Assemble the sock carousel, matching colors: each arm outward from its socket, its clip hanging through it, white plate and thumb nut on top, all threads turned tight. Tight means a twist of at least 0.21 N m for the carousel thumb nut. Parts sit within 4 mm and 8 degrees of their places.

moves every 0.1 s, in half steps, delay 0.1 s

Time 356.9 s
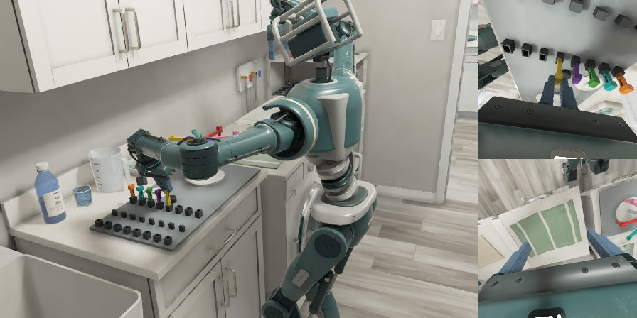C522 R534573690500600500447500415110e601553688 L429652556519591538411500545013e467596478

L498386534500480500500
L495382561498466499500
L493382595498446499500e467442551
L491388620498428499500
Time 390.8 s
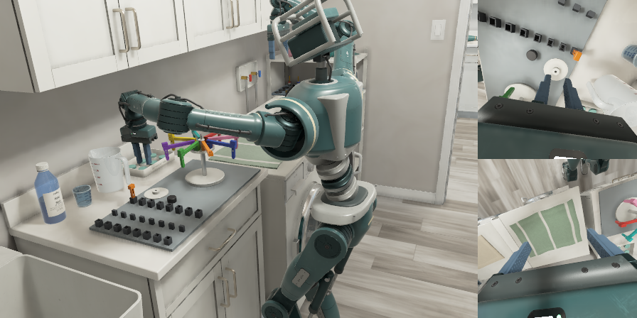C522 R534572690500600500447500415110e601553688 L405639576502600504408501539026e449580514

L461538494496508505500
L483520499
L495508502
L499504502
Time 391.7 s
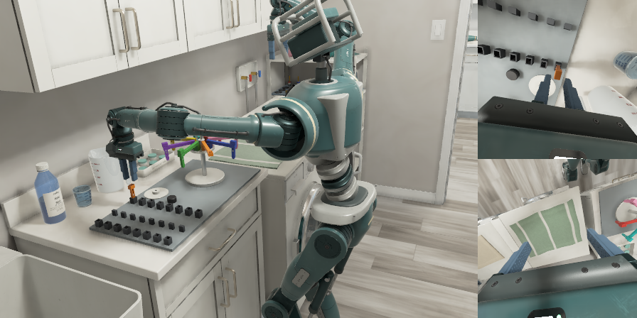C522 R534573690500600500447500415110e601553688 L396649573500600500411500545026e447585519

L499524502
L499536502e498508504
L500534500
L500522500500500500474
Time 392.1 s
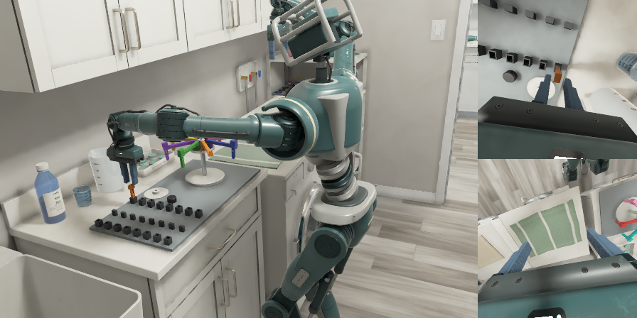C522 R534572690500600500447500415110e601552688 L395654573500600500411500545026e447586519

hold
L500502500
hold
L500498500
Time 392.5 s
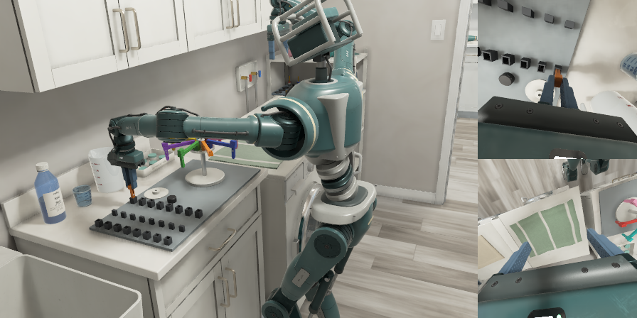C522 R534573690500600500447500415110e601552688 L395657573500600500411500545013e446587520

L500488500
L500472500500502500500
L503440497500504500500
L509414495500508500500
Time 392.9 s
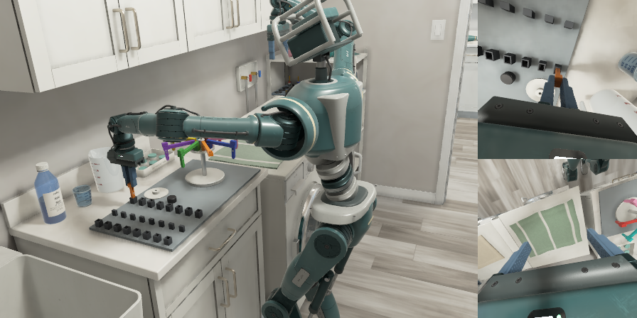C522 R534573690500600500447500415110e601552688 L395654573500600500411500546013e447586519

L526412490500522500500e513462475
L545430483500540500500e518466460
L566460479499562502500e520480443
L582480483499578502500e520494439
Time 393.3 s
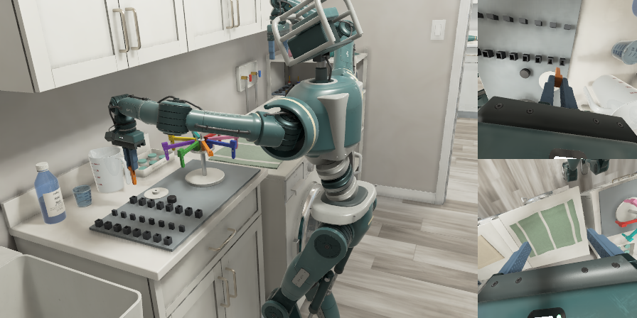C522 R534573691500600500447500415110e601553688 L401637571500600500420500559013e450579514

L592476490497588501500e519496447
L594456500497592501500e518492460
L594430511499592502500e518480475
L595412518500592500500e516472489
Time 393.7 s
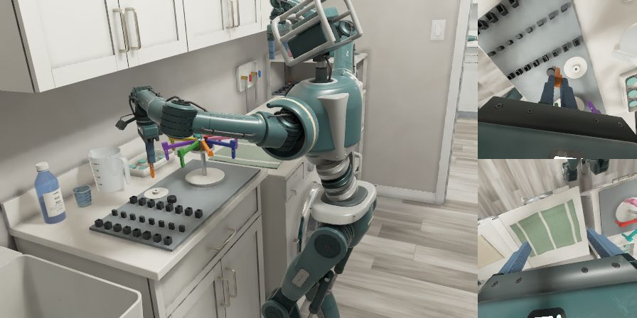C522 R534572690500600500447500415110e601552688 L419631569498600500468500595013e454578502

L594416524500592500500e511472500
L593434528500592500500e505476509
L592462529499592502500e501482512
L591484531500592500500e498488514
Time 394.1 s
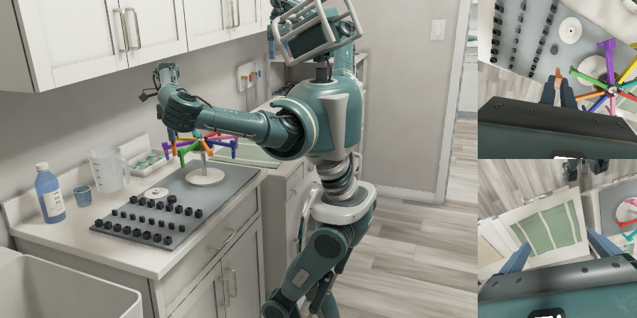C522 R534572690500600500447500415110e601552688 L438614574497600501534500594013e457572501

L588498528500590500500e497492516
L584500524502584501500e495496515
L569500517502568501500e496496514
L551502509501550498500e498496510
